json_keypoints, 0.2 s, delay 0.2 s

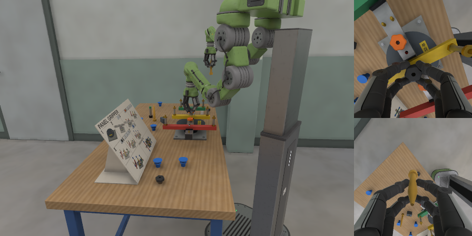R 604 -452 369, 0 0 -100, -100 7 0, 11, tips 19 -13 147, 18 13 147, -18 6 144, -18 -6 144. L 416 49 152, 0 0 -100, -100 -8 0, 10, tips 21 12 145, 18 -14 145, -18 -11 145, -18 13 145. Base. Camera -398 1115 572, 62 -71 -33, -76 -65 -2
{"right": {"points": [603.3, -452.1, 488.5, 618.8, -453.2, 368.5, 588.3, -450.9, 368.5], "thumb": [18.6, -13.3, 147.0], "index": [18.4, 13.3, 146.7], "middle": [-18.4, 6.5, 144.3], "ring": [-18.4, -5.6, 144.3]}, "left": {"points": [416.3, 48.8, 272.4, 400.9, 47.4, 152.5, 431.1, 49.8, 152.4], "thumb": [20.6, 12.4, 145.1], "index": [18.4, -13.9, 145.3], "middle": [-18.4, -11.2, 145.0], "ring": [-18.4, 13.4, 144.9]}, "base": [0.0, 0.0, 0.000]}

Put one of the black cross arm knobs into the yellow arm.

{"right": {"points": [603.4, -452.1, 488.6, 613.6, -452.8, 368.7, 593.7, -451.3, 368.6], "thumb": [18.6, -4.1, 143.1], "index": [18.4, -1.2, 140.7], "middle": [-18.4, 0.4, 142.1], "ring": [-18.4, 0.8, 141.4]}, "left": {"points": [415.5, 48.6, 262.3, 405.6, 47.4, 142.3, 425.5, 48.9, 142.3], "thumb": [16.6, 1.4, 140.1], "index": [22.4, 4.1, 138.3], "middle": [-14.4, 3.8, 138.1], "ring": [-14.4, -3.5, 138.0]}, "base": [0.1, 0.2, 0.000]}
